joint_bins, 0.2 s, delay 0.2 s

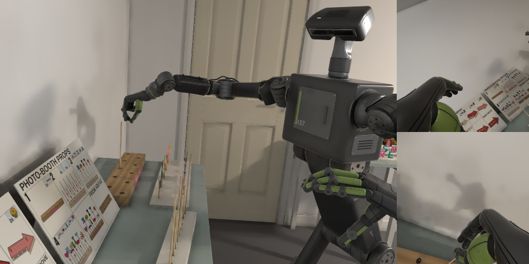R joints 56 77 -50 87 49 -58 53, 549 -566 1053, 23 -6 -97, 79 -58 22, 5, tips 14 32 125, 16 57 126, 4 48 121, -10 40 66, -22 38 59. L joints -27 73 30 90 162 -54 -87, 446 422 1107, 55 -56 -62, -43 44 -79, 96, tips 15 12 123, 21 -106 124, 4 -106 125, -13 -107 122, -28 -104 102. Torso joints 470. Base. Camera 902 817 1371, -43 -87 -24, -90 42 8

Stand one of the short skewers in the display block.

136 126 115 153 120 114 149 13 128 128 128 128 128 128 128 128 128 128 128 128 128 128 128 128 128 129 128 128 128 128 255 128 128 128 128 128 128 128 128 128 128 128 128 128 128 128 128 128 128 128
